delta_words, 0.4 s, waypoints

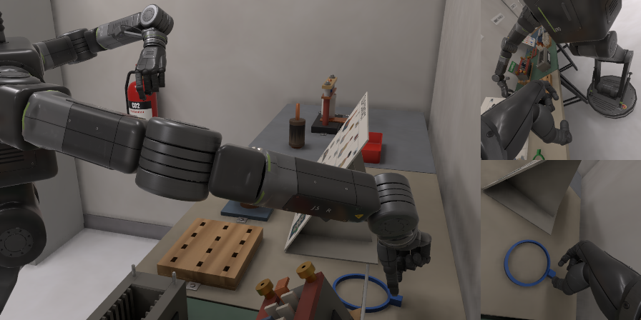R 266 485 668, 13 99 -6, 46 -1 89, 14, tips 15 27 124, 15 67 126, 6 44 74, -9 40 66, -21 39 60. L -253 278 1202, 0 100 0, 7 0 100, 30, tips 16 -16 107, 16 -78 108, 6 -43 74, -10 -40 66, -21 -39 59. Base. Camera 1430, 0 36 93, 100 1 0

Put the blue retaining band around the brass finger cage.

R right 3 down 30 near 1 ccw 1 tipleft 1 close 8t500505500i501493500m500500500r500499500l500500500 L right 1 tipaway 0 open 1t500500500i500500500m500500499r500500500l500500500 B500500500
